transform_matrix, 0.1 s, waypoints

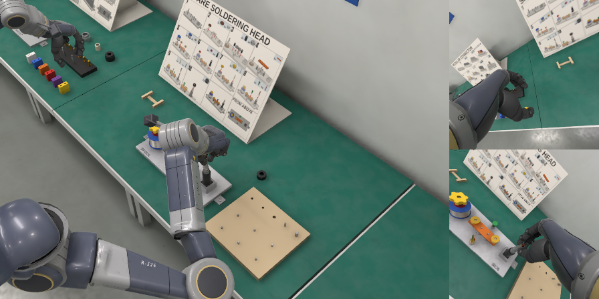R 544 -109 131, 3 6 -100, 97 24 4, 2, tips 15 37 125, 25 56 126, 6 53 126, -10 43 56, -22 42 51. L 481 399 193, 0 -1 -100, -97 -26 1, 48, tips 15 -15 124, 24 -78 125, 6 -78 125, -10 -40 66, -21 -39 60. Base. Camera 10 -756 1097, 45 49 -74, 73 -68 0
right matrix: -0.245 0.969 0.032 0.544 0.968 0.243 0.056 -0.109 0.046 0.045 -0.998 0.131; gripper: 0.002; thumb: 0.015 0.037 0.125; index: 0.025 0.056 0.126; middle: 0.006 0.053 0.126; ring: -0.010 0.043 0.056; little: -0.022 0.042 0.051
left matrix: 0.256 -0.967 -0.005 0.481 -0.967 -0.256 -0.006 0.399 0.004 0.006 -1.000 0.193; gripper: 0.048; thumb: 0.015 -0.015 0.124; index: 0.024 -0.078 0.125; middle: 0.006 -0.078 0.125; ring: -0.010 -0.040 0.066; little: -0.021 -0.039 0.060
base: 0.000 0.000 0.000

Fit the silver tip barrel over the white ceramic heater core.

right matrix: -0.245 0.969 0.032 0.546 0.968 0.243 0.056 -0.108 0.047 0.045 -0.998 0.124; gripper: 0.001; thumb: 0.018 0.045 0.122; index: 0.022 0.048 0.124
left matrix: 0.256 -0.967 -0.004 0.480 -0.967 -0.256 -0.005 0.398 0.004 0.006 -1.000 0.192; gripper: 0.049; index: 0.025 -0.077 0.125; ring: -0.010 -0.041 0.066
